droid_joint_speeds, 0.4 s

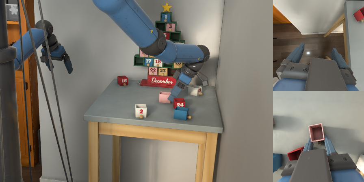R joints 26 44 39 23 -99 -125, 590 -372 785, -7 47 -88, 99 15 0, 41. L joints -9 4 114 -2 -88 4, 549 149 863, 50 -5 -87, -9 -100 0, 94. Torso joints 635. Base. Camera -852 -652 1259, 91 28 -30, 30 -95 4

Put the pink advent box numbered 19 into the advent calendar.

[0.00, -0.08, 0.39, 0.04, -0.26, 0.17, 0.64, 0.00, 0.00, 0.00, 0.00, 0.00, 0.00, 0.00, 0.000, 0.000, 0.000, 0.000]
